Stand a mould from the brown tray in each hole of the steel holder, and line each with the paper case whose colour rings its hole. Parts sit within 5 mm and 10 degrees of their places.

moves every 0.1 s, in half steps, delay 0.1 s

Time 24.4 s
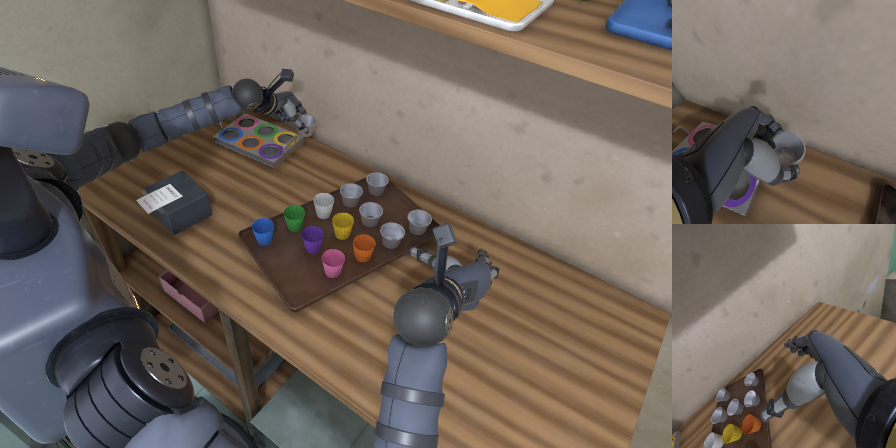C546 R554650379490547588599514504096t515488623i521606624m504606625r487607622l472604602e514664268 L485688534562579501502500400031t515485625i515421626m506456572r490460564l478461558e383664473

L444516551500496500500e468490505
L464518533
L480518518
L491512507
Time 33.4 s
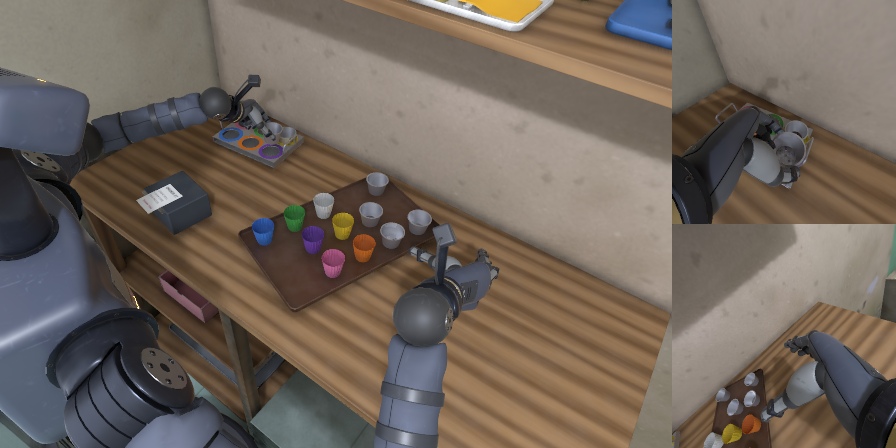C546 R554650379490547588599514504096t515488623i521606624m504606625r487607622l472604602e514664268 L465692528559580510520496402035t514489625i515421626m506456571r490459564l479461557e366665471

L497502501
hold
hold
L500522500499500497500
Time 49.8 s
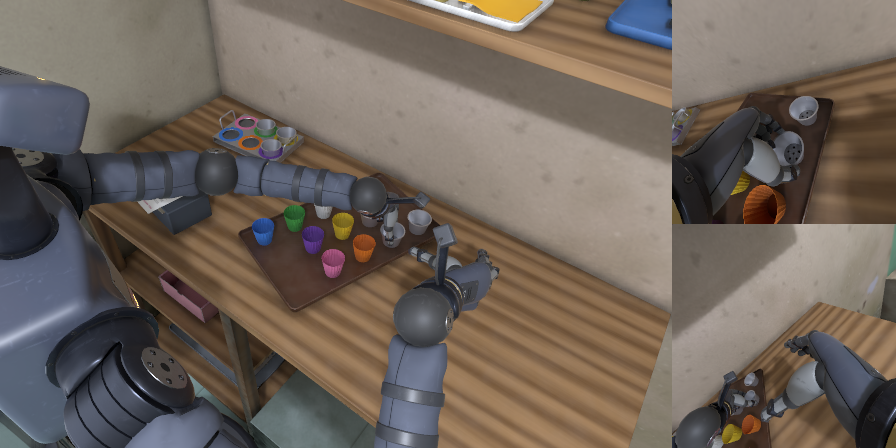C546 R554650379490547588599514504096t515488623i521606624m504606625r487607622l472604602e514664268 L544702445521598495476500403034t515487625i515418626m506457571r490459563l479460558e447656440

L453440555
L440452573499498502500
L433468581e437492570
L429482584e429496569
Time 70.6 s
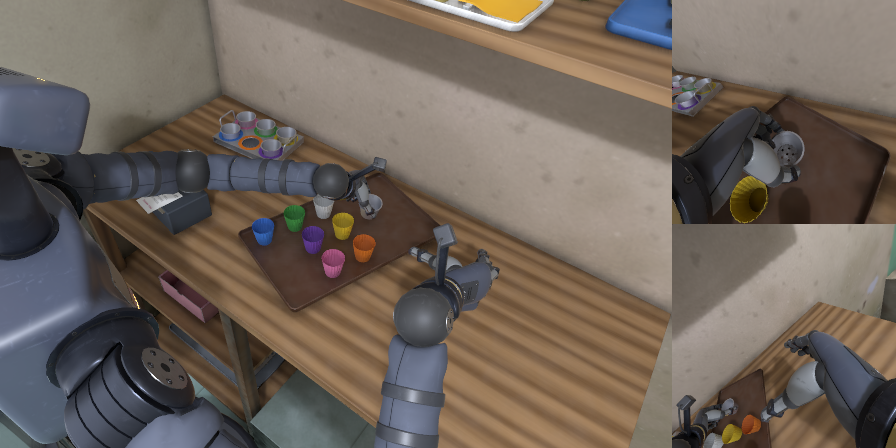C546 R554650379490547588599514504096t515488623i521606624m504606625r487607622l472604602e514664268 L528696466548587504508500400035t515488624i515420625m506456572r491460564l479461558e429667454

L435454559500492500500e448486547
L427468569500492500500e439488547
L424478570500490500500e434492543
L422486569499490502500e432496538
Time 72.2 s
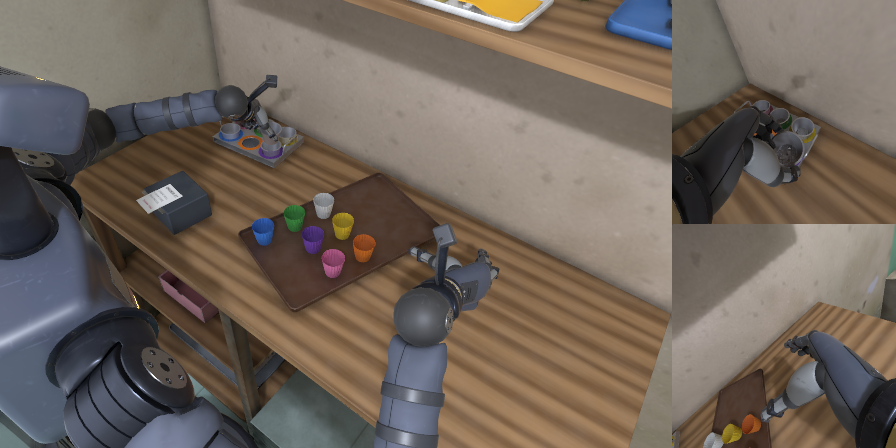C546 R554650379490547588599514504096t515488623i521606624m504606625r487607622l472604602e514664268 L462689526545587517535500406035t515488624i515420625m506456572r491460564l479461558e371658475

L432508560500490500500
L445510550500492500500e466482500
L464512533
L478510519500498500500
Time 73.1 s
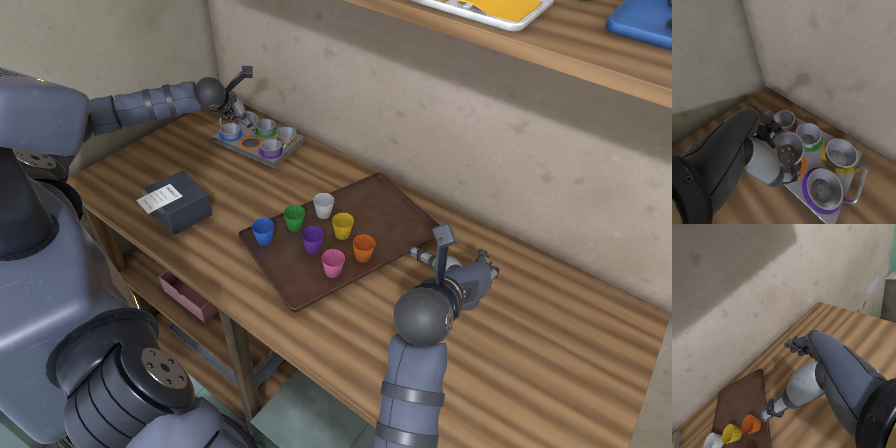C546 R554650379490547588599514504096t515488623i521606624m504606625r487607622l472604602e514664268 L449692538544587519541500409035t515488624i515420625m506456572r491460564l479461558e363655475

L501546496495498496500
L501554498
L502548501499500497500
L500538500
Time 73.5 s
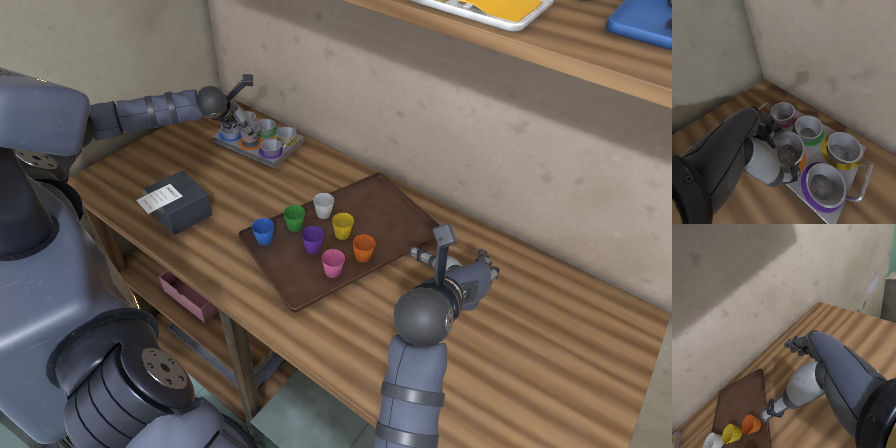C546 R554650379490547588599514504096t515488623i521606624m504606625r487607622l472604602e514664268 L449701538546587518541497409035t515488624i515420625m506456572r491460564l479461558e364658473

L499526497i501501500
L500514500t500499500i500501500
L500508500t500501500i500499500
Lt500502500i500498500
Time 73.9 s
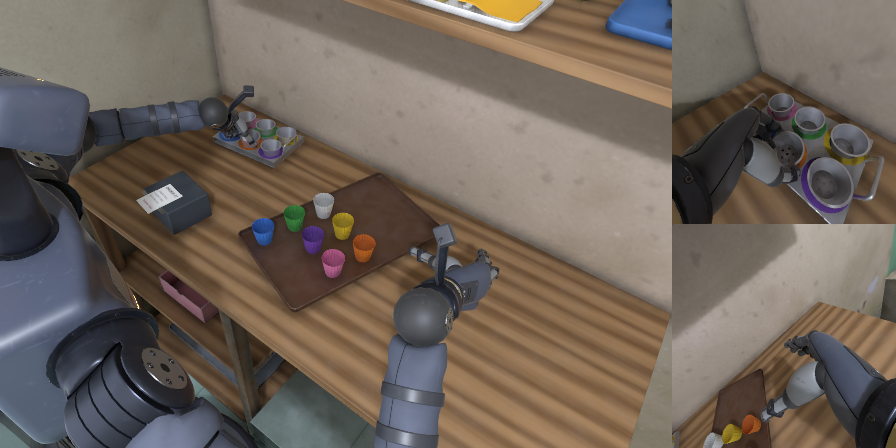C546 R554650379490547588599514504096t515488623i521606624m504606625r487607622l472604602e514664268 L449706538546587518541497409035t515488624i515420625m506456572r491460564l479461558e364660473

Lt500504500i500496500
Lt500505500i500494500
Li500494500m500500501r500500501l500500501
Lm500500502r500500502
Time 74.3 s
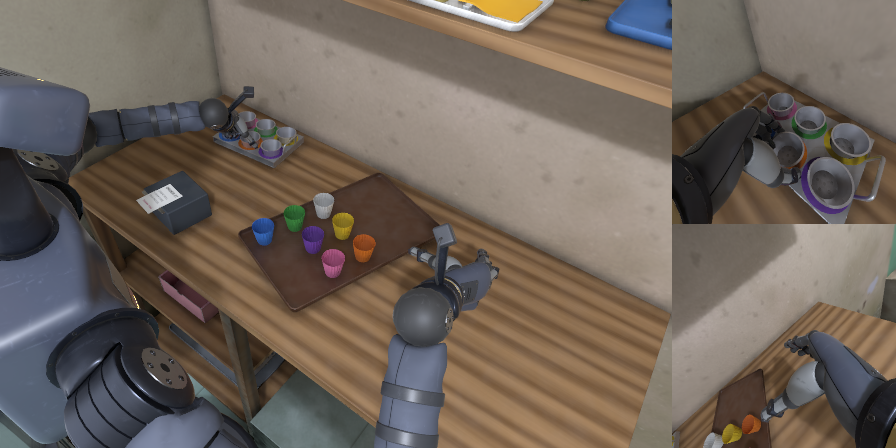C546 R554650379490547588599514504096t515488623i521606624m504606625r487607622l472604602e514664268 L449707538546587518541497409042t515492624i515415625m506456572r491460564l479461558e364660473

L500496500l500500502
L501476498m500500502
L508456490500502500500
L526448465500510500500
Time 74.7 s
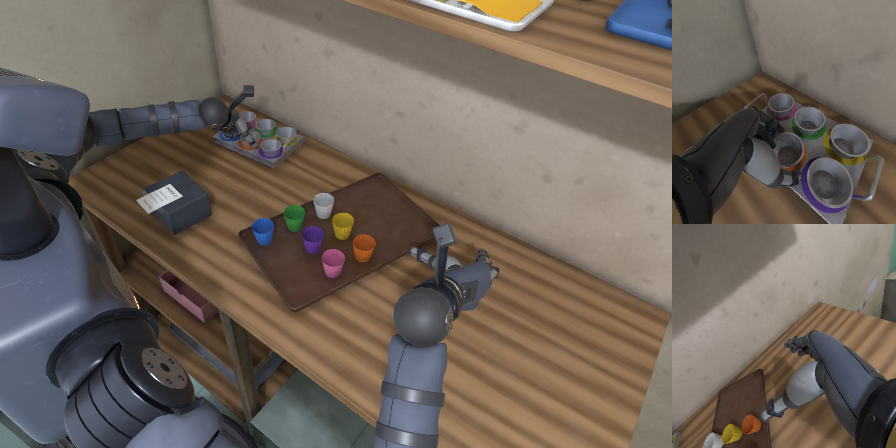C546 R554650379490547588599514504096t515488623i521606624m504606625r487607622l472604602e514664268 L450703537546587518541497409045t515494624i515412625m506456574r491460565l479461560e364658473

L545454438501516498500
L558468421501520498500e511494504
L564480415501522498500t500497500i500503500
L567488414500522496500t500493500i500507500m500500499l500500499
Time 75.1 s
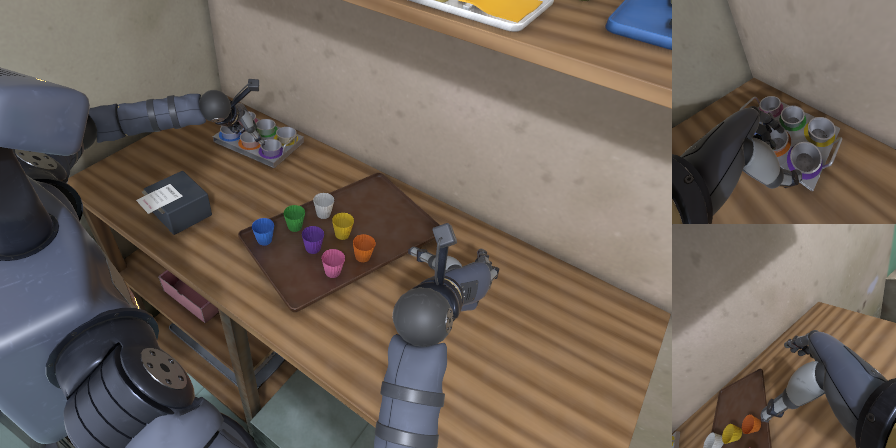C546 R554650379490547588599514504096t515488623i521606624m504606625r487607622l472604602e514664268 L460695523549586512530497405045t515494624i515412625m506456574r491460566l478461560e366658474

L568492412500522496500t500498500i500503500m499500500l501500500
L566494412501522496500t501491500i501509500m500500499l500500499
L566498412501522498500t500502500i500498500m500500501l500500501
L565500413501522498500t500502500e544518497
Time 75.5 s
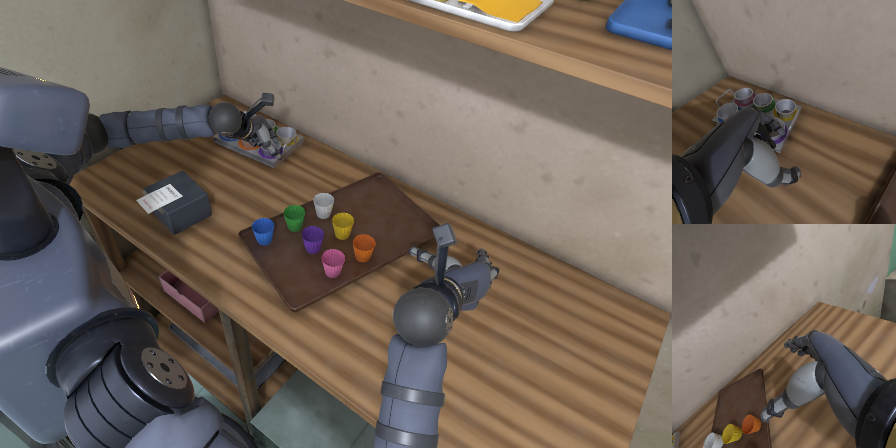C546 R554650379490547588599514504096t515488623i521606624m504606625r487607622l472604602e514664268 L475693504553585505513497401034t515487624i515420625m506456574r491460565l479461559e374663473

L567500414501522496500e546516496
L565500413501522496500e550518493
L566500412501522496500e553520490
L566500412501522498500e556520487
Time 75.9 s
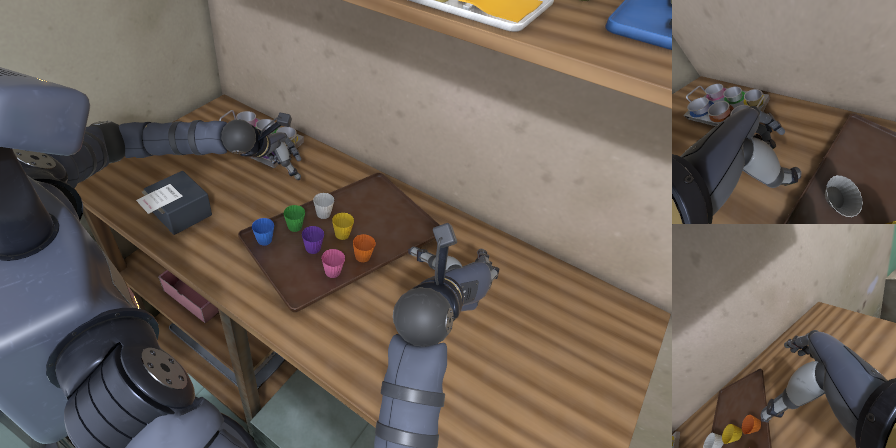C546 R554650379490547588599514504096t515488623i521606624m504606625r487607622l472604602e514664268 L489693484554584497497498400040t515491624i515415625m506456575r491460566l478461560e385667472

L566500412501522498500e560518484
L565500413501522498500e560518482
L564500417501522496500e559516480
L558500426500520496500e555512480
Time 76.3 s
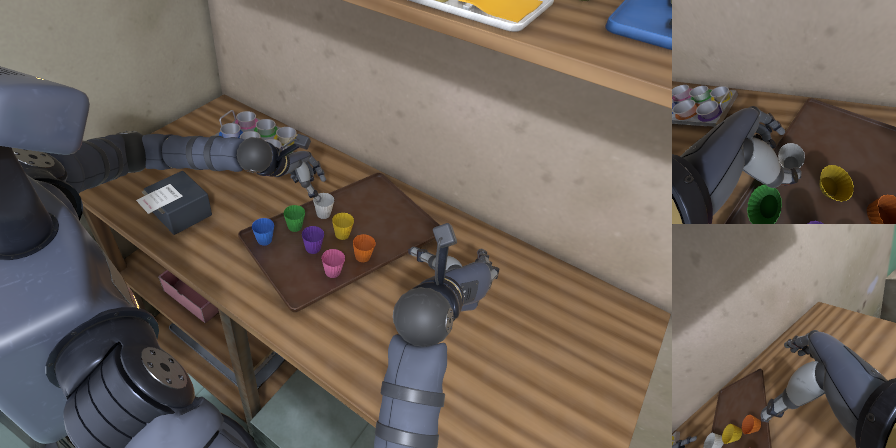C546 R554650379490547588599514504096t515488623i521606624m504606625r487607622l472604602e514664268 L504693465554583488480499402040t515491624i515415625m506456575r491460566l478461560e398670468

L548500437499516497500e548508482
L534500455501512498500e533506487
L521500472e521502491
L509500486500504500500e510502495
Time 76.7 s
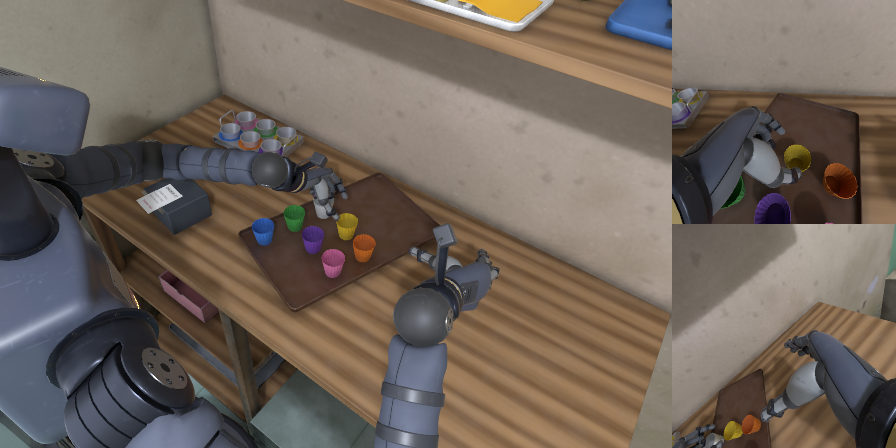C546 R554650379490547588599514504096t515488623i521606624m504606625r487607622l472604602e514664268 L513693452554582483470500405040t515491624i515415625m506456575r491460566l478461560e406672465

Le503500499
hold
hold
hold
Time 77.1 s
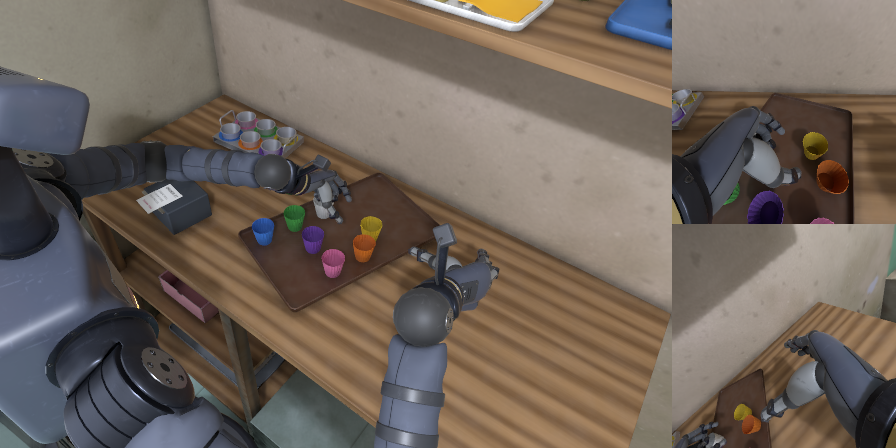C546 R554650379490547588599514504096t515488623i521606624m504606625r487607622l472604602e514664268 L514693451554582482468500405040t515491624i515415625m506456575r491460566l478461560e406672465

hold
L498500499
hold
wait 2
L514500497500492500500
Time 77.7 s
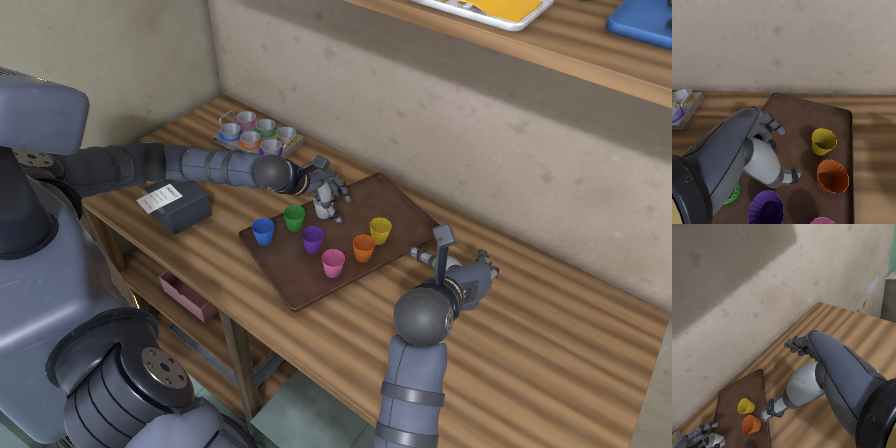C546 R554650379490547588599514504096t515488623i521606624m504606625r487607622l472604602e514664268 L514693451554582482469500405040t515491624i515415625m506456575r491460566l478461560e406672465

L533500493501484498500
L552500488501476498500
L561500485500470500500
L562502483500470500500
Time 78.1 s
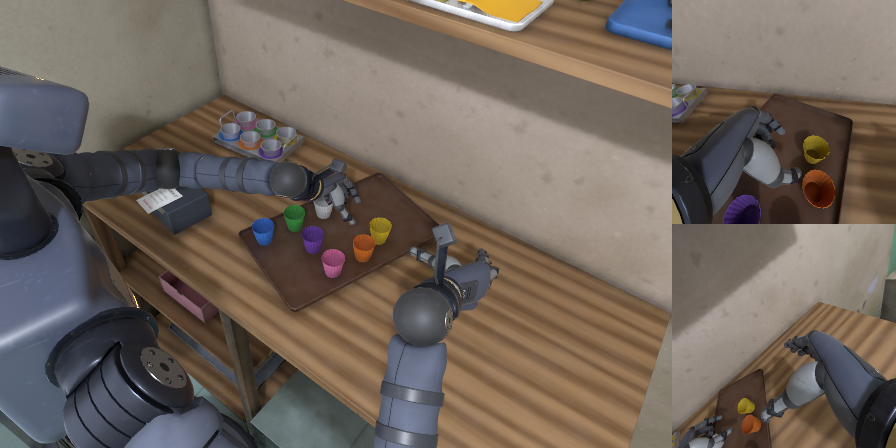C546 R554650379490547588599514504096t515488623i521606624m504606625r487607622l472604602e514664268 L526693449557582493488500401040t515491624i515415625m506456575r491460566l478461560e420673457

L557506485502472501500
L547518490502476501500e562492455
L538528491501480498500e545496461
L523534496501488498500
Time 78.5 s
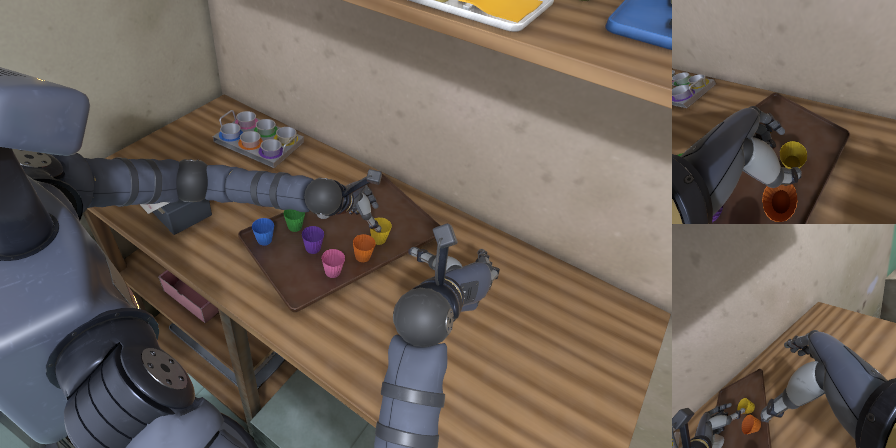C546 R554650379490547588599514504096t515488623i521606624m504606625r487607622l472604602e514664268 L535697447557582502503500400040t515491624i515415625m506456575r491460566l478461560e433672447

L509534499t500496500i500504500
L499528502t500495500i500505500
L498518499t500499500i500501500
L498508499t500499500i500501500m500500499l500500499
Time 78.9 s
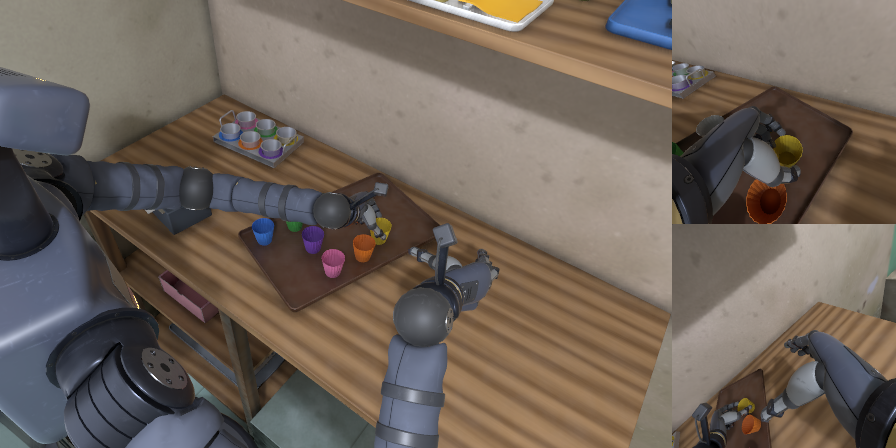C546 R554650379490547588599514504096t515488623i521606624m504606625r487607622l472604602e514664268 L536703447558582503505501400034t515487624i515419625m506456575r491460566l478461560e433674445

Lt500498500i500502500
L500500500t500499500i500502500
Lt500498500i500503500
Lt500496500i500505500l501500500
Li500505500
Lt500499500i500501500
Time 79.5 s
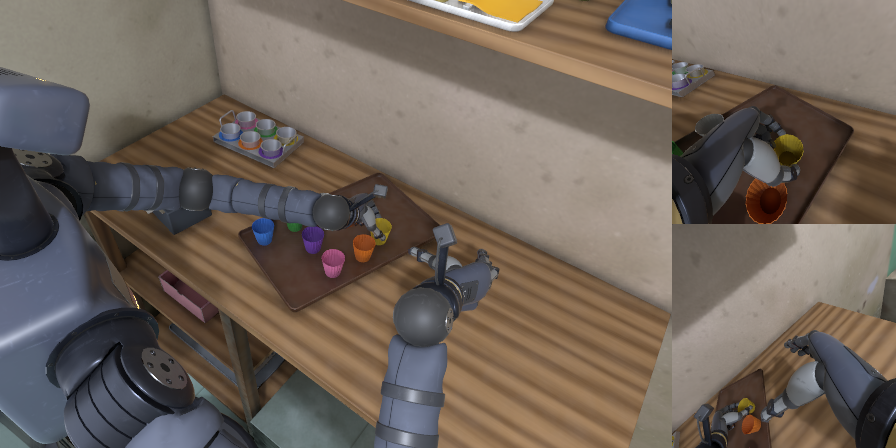C546 R554650379490547588599514504096t515488623i521606624m504606625r487607622l472604602e514664268 L536703447558582503505501400031t515486625i515422626m506456574r491460566l479461559e433674445

hold
Lm500500499r499500499l500500499
hold
Lt500498500i500502500
Lm500500499
L500496500
L499476502
L495454509
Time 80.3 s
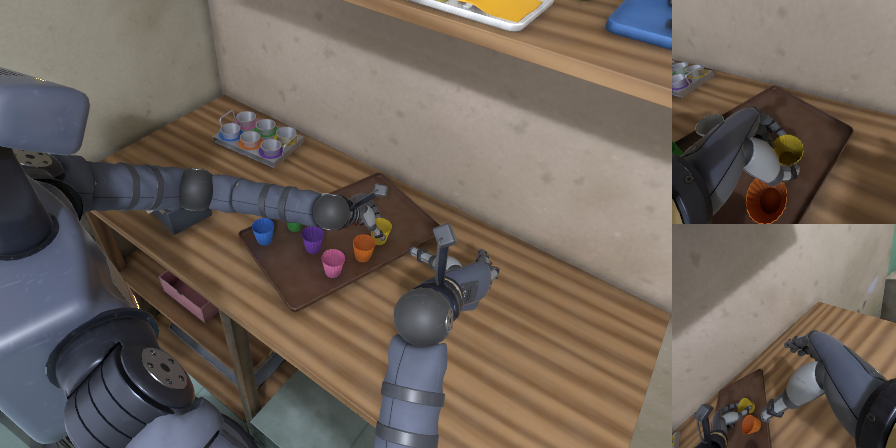C546 R554650379490547588599514504096t515488623i521606624m504606625r487607622l472604602e514664268 L536701447558582503505501400031t515486625i515422626m506456572r490460565l479461558e434674445

L479442533500498500500
L463444557e471476547
L452454576e455478556
L446468586498498499500e443486555
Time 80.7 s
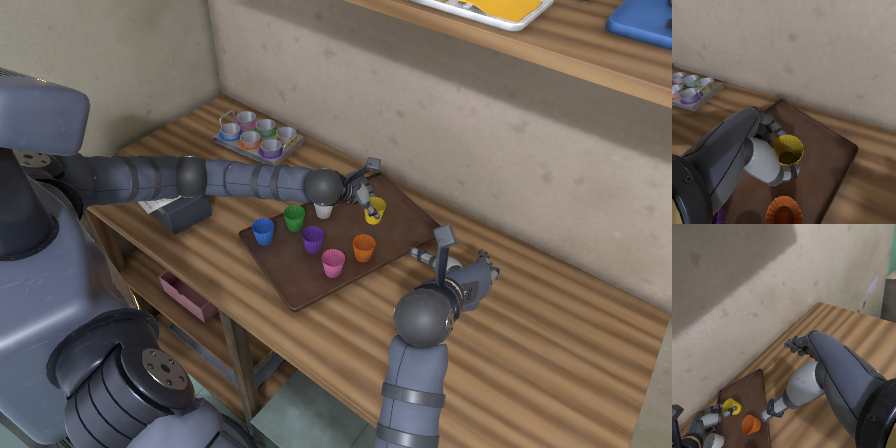C546 R554650379490547588599514504096t515488623i521606624m504606625r487607622l472604602e514664268 L529689458558582504506501400031t515486625i515422626m506456572r490460565l479461558e428669454

L442480591
L442484591500498500500
L442490589
L442494591500498500500e435488537
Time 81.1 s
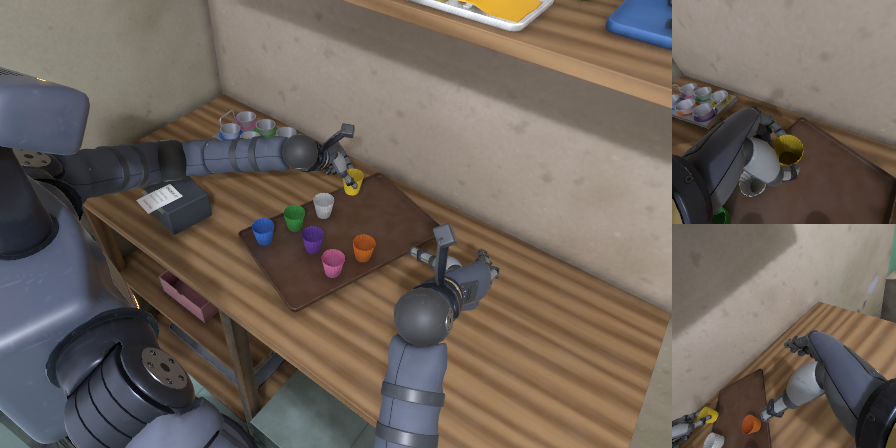C546 R554650379490547588599514504096t515488623i521606624m504606625r487607622l472604602e514664268 L516686478558582504507500400031t515486625i515422626m506456572r490460565l479461558e413668464

L441496593500496500500e435484535
L441498593e437486530
L442500591e438488523
L442500591500498500500e441486520
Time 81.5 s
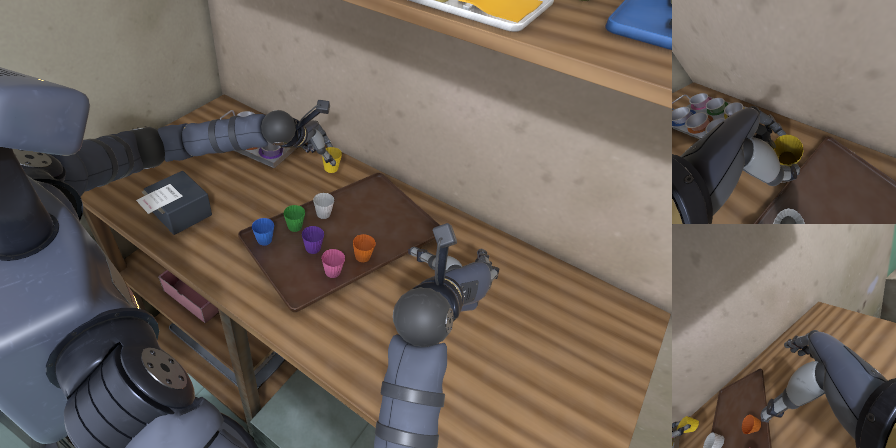C546 R554650379490547588599514504096t515488623i521606624m504606625r487607622l472604602e514664268 L504685498557582505509500400031t515486625i515422626m506456572r490460565l479461558e399665471

L440500591500496500500e444486517
L440500591e449486515
L442500591500498500500e453484512
L442502591500498500500e460484510
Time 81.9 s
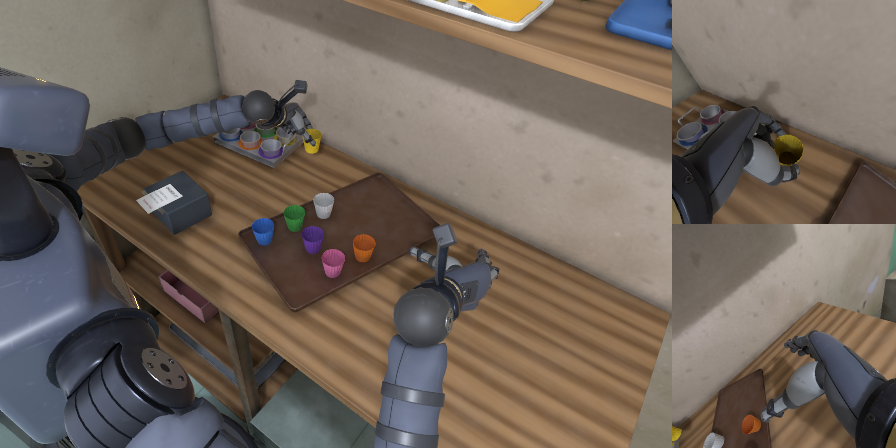C546 R554650379490547588599514504096t515488623i521606624m504606625r487607622l472604602e514664268 L491686518557582506511500401031t515486625i515422626m506456572r490460565l479461558e388662474

L442502591500496500500e465484508
L443502588
L451502578
L458506565
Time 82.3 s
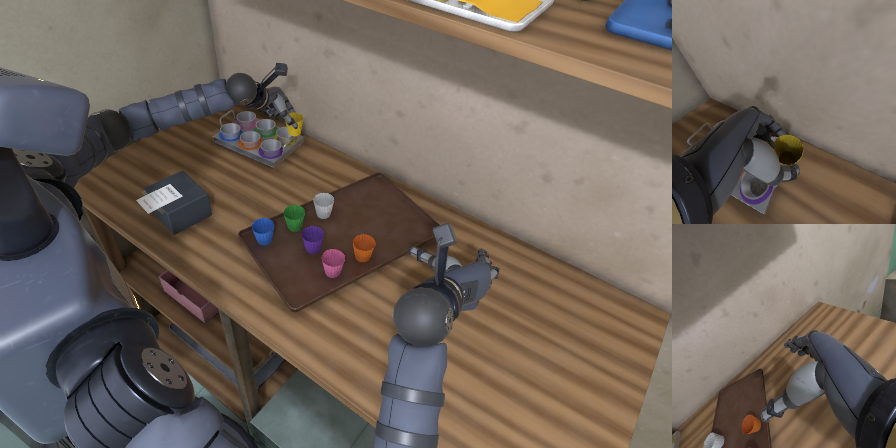C546 R554650379490547588599514504096t515488623i521606624m504606625r487607622l472604602e514664268 L479686537557582507512499401031t515486625i515422626m506456572r490460565l479461558e381659475

L470506546500498500500
L480506529
L491504512
hold
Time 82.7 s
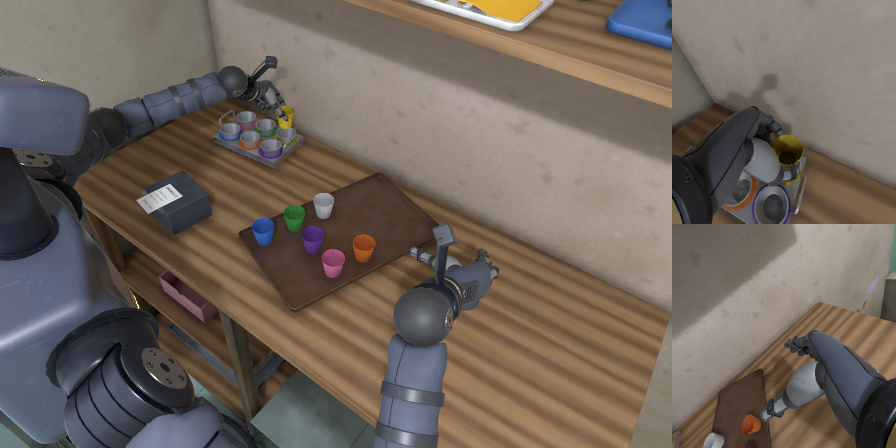C546 R554650379490547588599514504096t515488623i521606624m504606625r487607622l472604602e514664268 L474688545557582507513499401031t515486625i515422626m506456572r490460565l479461558e380658476

hold
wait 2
L502524501502500501500
L502548501
L501556498
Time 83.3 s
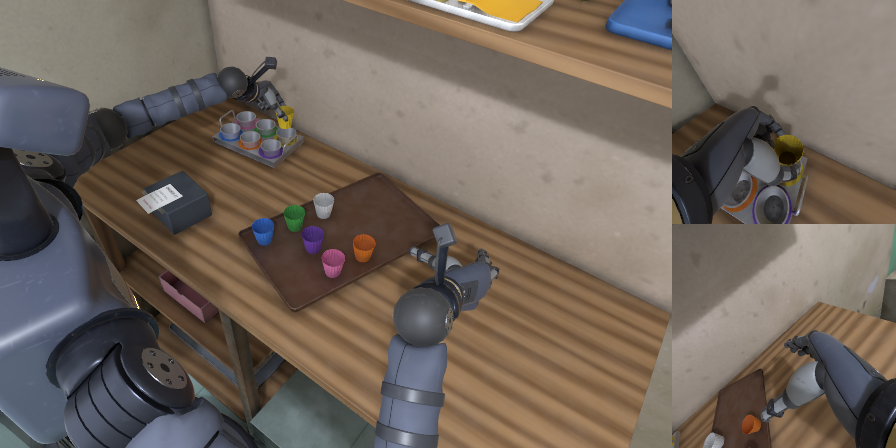C546 R554650379490547588599514504096t515488623i521606624m504606625r487607622l472604602e514664268 L474691545557582508513500401031t515486625i515422626m506456572r490460565l479461558e381660475

L500550500
L500540500
L499528497t500499500e499504497
L498514499i500501500
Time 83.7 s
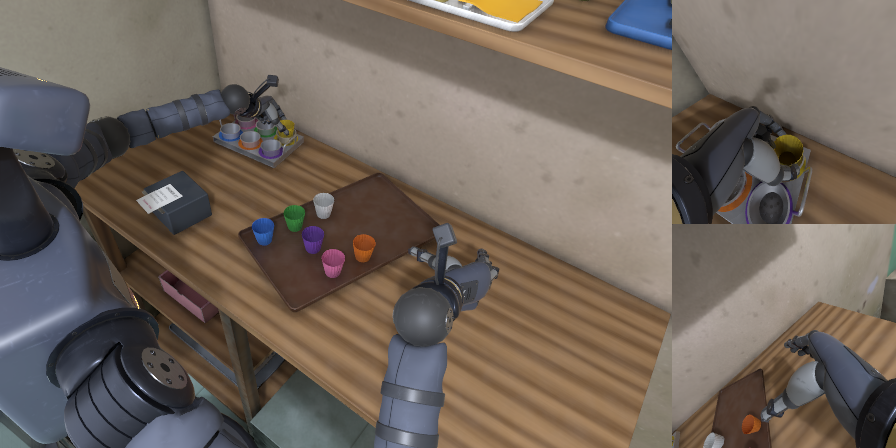C546 R554650379490547588599514504096t515488623i521606624m504606625r487607622l472604602e514664268 L474701544557582507513500401031t515486625i515422626m506456572r490460565l479461558e381663474

L499506502t500501500i500499500
Lt500502500i500497500
Lt500504500i500496500
Lt500505500i500495500
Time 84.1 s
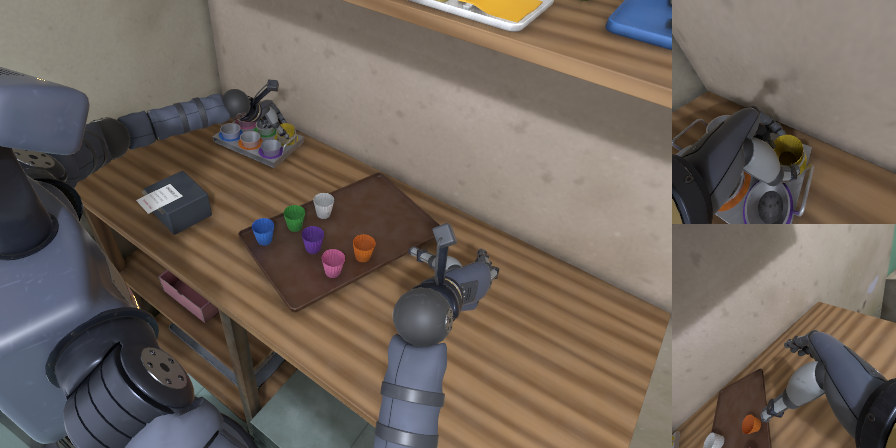C546 R554650379490547588599514504096t515488623i521606624m504606625r487607622l472604602e514664268 L474703545557582508513500401034t515487625i515420626m506456572r490460565l479461558e381663474

Lt500503500i500496500m500500501r500500501l500500501
hold
Lm500500502
L499490497
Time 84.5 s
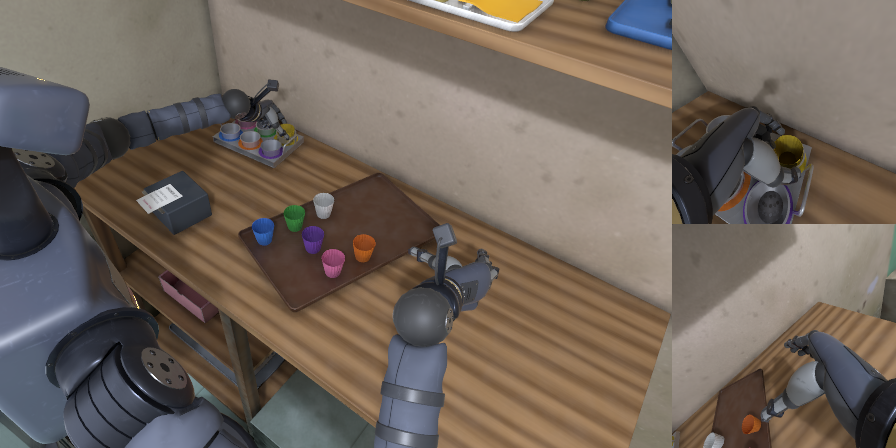C546 R554650379490547588599514504096t515488623i521606624m504606625r487607622l472604602e514664268 L474703545557582508513500401039t515490625i515416626m506456573r490460565l478461559e381663474

L501470492500502500500
L509460471502506501500
L517466438501514503500
L523478412500518504500
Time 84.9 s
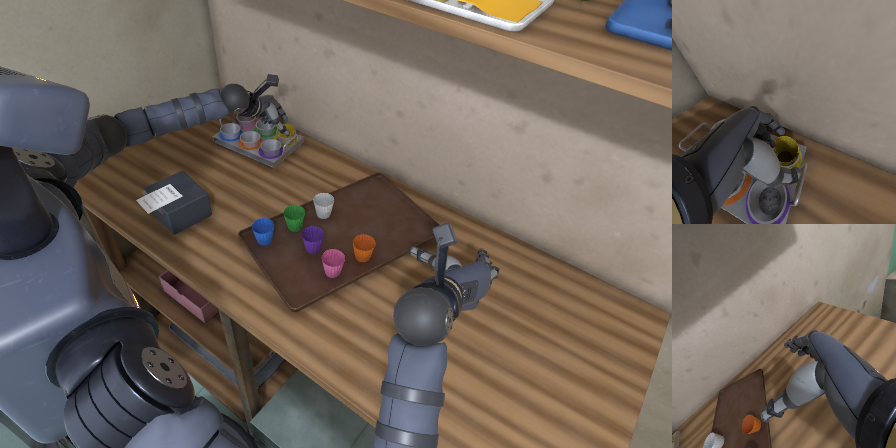C546 R554650379490547588599514504096t515488623i521606624m504606625r487607622l472604602e514664268 L476696537556582505508501400039t515491625i515416626m506456574r490460566l478461559e378662474

L526484403500520504500
L529490400501522503500e485498501
L529494400501522503500e491498501
L529496400500522504500e498502499
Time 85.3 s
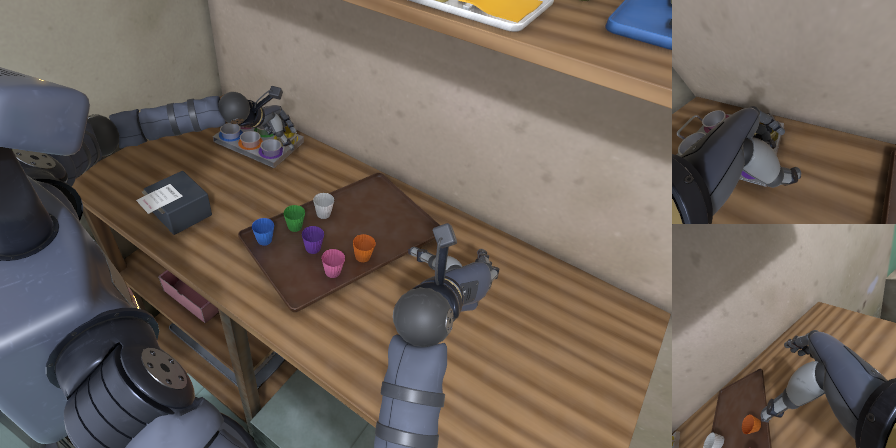C546 R554650379490547588599514504096t515488623i521606624m504606625r487607622l472604602e514664268 L483693513554584497491503400039t515491625i515416626m506456574r490460566l478461559e375662474

L528498397499522504500
L530498398499524504500
L529498400500524504500
L529500400500522504500
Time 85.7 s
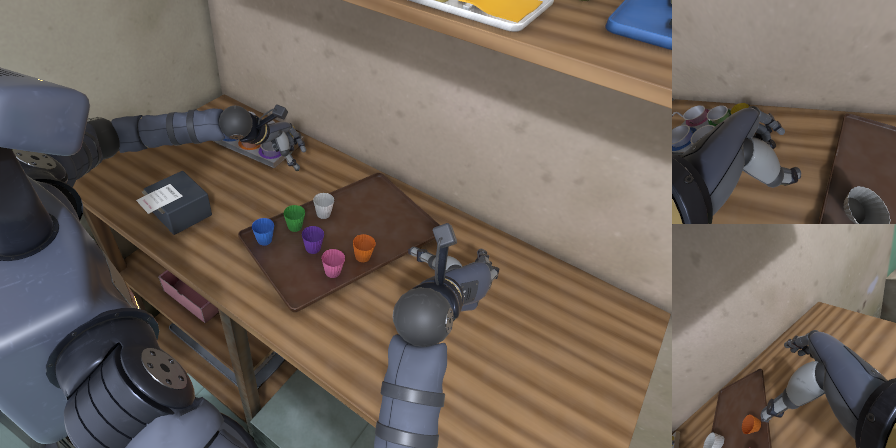C546 R554650379490547588599514504096t515488623i521606624m504606625r487607622l472604602e514664268 L489693490550586488474502404039t515491625i515416626m506456574r490460566l478461559e377664473

L529500400500522504500
L528500399500522504500e529508496
L528500399501522503500e534508496
L529498400501522503500e539512493
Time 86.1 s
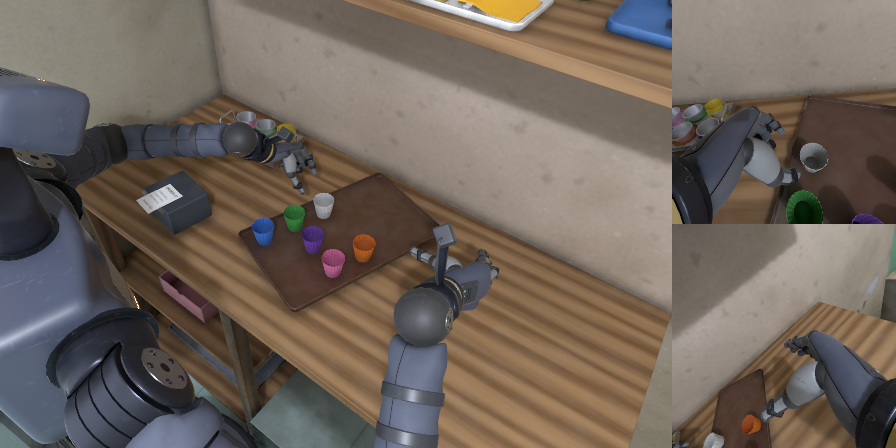C546 R554650379490547588599514504096t515488623i521606624m504606625r487607622l472604602e514664268 L495693468545587481458502409039t515491625i515416626m506456574r490460566l478461559e384666472

L529500400500522504500e545514489
L529500400500522504500e550514487
L530500398500522504500e552514486
L529500400500522504500e556514483
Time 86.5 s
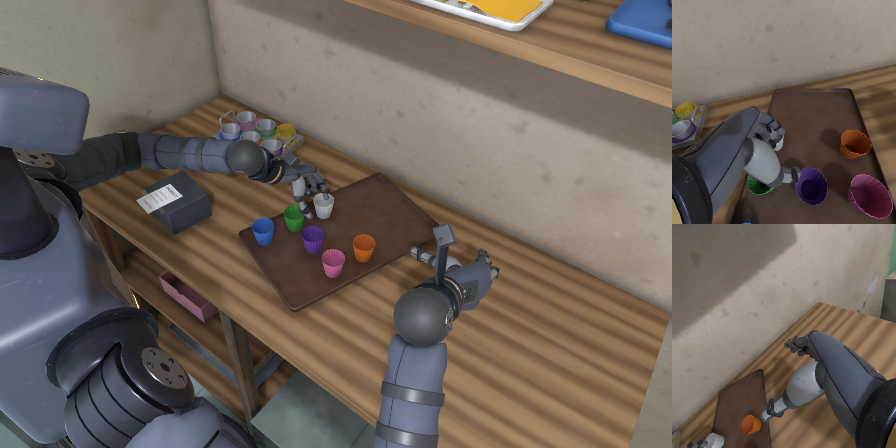C546 R554650379490547588599514504096t515488623i521606624m504606625r487607622l472604602e514664268 L501693448540589476445501416039t515491625i515416626m506456574r490460566l478461559e395670469

L529498400501522503500e557512479
L527498407501520503500e555510478
L522500421499516502500e548506480
L516500440499512502500
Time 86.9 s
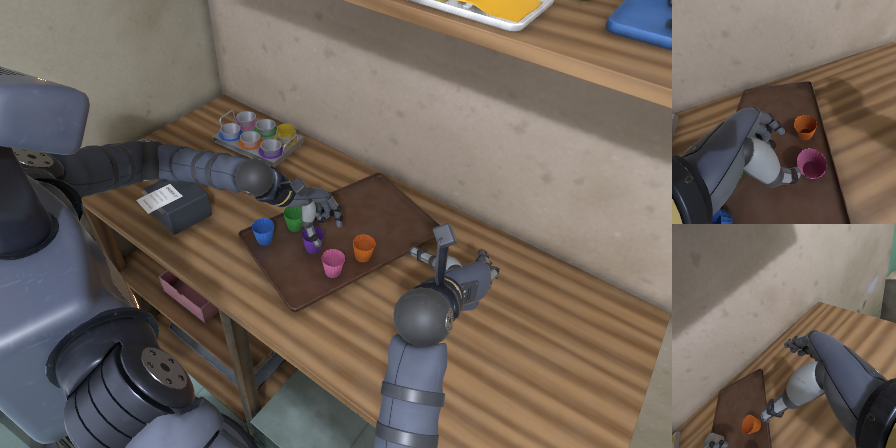C546 R554650379490547588599514504096t515488623i521606624m504606625r487607622l472604602e514664268 L506693428534590471434501425039t515491625i515416626m506456574r490460566l478461559e406672465

L511500459499510502500
L506500479
hold
hold
